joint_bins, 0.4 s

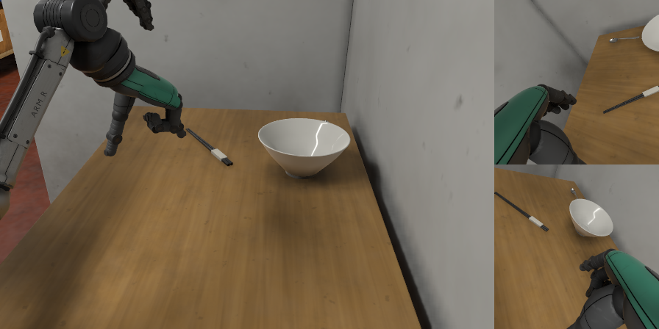R joints 20 57 26 127 67 -99 27, 456 -356 177, -3 15 -99, 100 -5 -4, 72, tips 15 -12 123, 15 106 124, 6 44 75, -10 40 66, -21 39 60. L joints 114 13 -72 83 61 -97 64, 593 -37 278, 0 0 -100, -100 0 0, 96, tips 15 12 123, 21 -106 124, 4 -106 125, -13 -107 122, -28 -104 102. Torso joints 142. Camera 169 -911 462, 58 66 -47, 75 -66 1

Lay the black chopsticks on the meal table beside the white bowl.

188 121 48 110 100 135 150 190 128 128 128 128 128 128 128 128 128 128 128 128 128 128 128 129 128 128 128 128 127 128 255 128 128 128 128 128 128 128 128 128 128 128 128 128 128 128 127
